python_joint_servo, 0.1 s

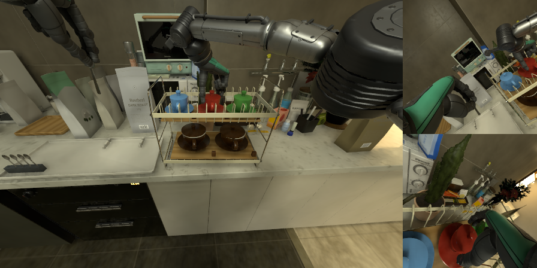R joints 123 0 -106 52 82 -99 89, 619 -39 295, -1 -5 -100, 71 -71 3, 76, tips 15 1 124, 24 92 126, 6 93 125, -10 41 66, -22 39 59. L joints 114 67 -56 124 74 -94 51, 442 226 437, 38 0 -93, -93 0 -38, 0, tips 15 -42 124, 24 -53 125, 7 -56 125, -10 -43 56, -22 -42 51. Torso joints 261. Base. Head 0 30. Camera 139 0 470, 81 0 -59, 0 -100 0
right.servo_j([2.147, 0.006, -1.852, 0.909, 1.427, -1.721, 1.546])
right.gripper.move(0.076)
right.move_thumb(0.015, 0.001, 0.124)
right.move_index(0.024, 0.092, 0.126)
right.move_middle(0.006, 0.093, 0.125)
right.move_ring(-0.010, 0.041, 0.066)
right.move_little(-0.022, 0.039, 0.059)
left.servo_j([1.981, 1.166, -0.981, 2.156, 1.296, -1.638, 0.894])
left.gripper.move(0.000)
left.move_thumb(0.015, -0.042, 0.124)
left.move_index(0.024, -0.053, 0.125)
left.move_middle(0.007, -0.056, 0.125)
left.move_ring(-0.010, -0.043, 0.056)
left.move_little(-0.022, -0.042, 0.051)
torso.move(0.261)
base.move(0.000, 0.000, 0.000)
head.move(0.001, 0.519)

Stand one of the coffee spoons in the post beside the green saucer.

right.servo_j([2.179, -0.036, -1.824, 0.803, 1.427, -1.759, 1.464])
right.move_middle(0.006, 0.092, 0.125)
right.move_little(-0.021, 0.039, 0.059)
left.move_thumb(0.017, -0.058, 0.118)
left.move_index(0.022, -0.045, 0.122)
left.move_middle(0.006, -0.046, 0.120)
left.move_ring(-0.010, -0.042, 0.056)
left.move_little(-0.021, -0.041, 0.051)
head.move(0.002, 0.521)
